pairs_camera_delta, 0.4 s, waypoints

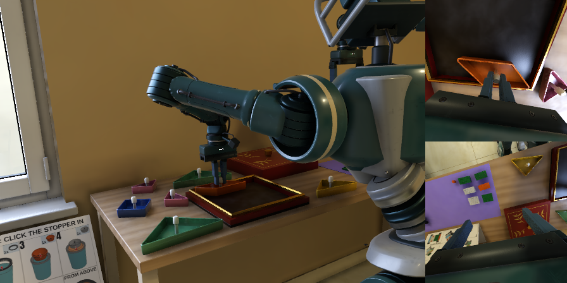R 467 -196 1263, 6 98 20, -88 15 -46, 110. L 24 125 1167, 7 98 19, -92 13 -37, 14. Base. Camera 404, -6 -98 -20

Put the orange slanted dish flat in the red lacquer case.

R: position x=+0 y=+0 z=+0 | L: position x=+0 y=+6 z=+1 rotation rx=+0.1 ry=+0.0 rz=+0.0 grip=-14 | base forward=+0 left=+0 turn_left=+0.0
